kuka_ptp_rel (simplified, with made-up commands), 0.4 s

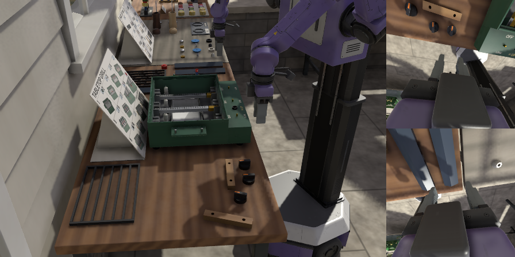R joints 170 44 -68 120 -17 -18 -26, 175 -569 84, 0 0 -100, -39 -92 0, 70. L joints 144 16 10 107 -16 -50 11, 490 246 197, 0 0 -100, -39 -92 0, 32. Torso joints 808. Base. Camera 1127 1092 814, -36 -76 -53, -90 44 -2

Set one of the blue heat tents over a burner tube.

R: PTP_REL {A1 -6.69, A2 3.62, A3 6.19, A4 -5.07, A5 2.73, A6 0.15, A7 0.15}
L: PTP_REL {A1 -0.17, A2 -0.12, A3 0.10, A4 -0.20, A5 0.08, A6 -0.10, A7 0.06}
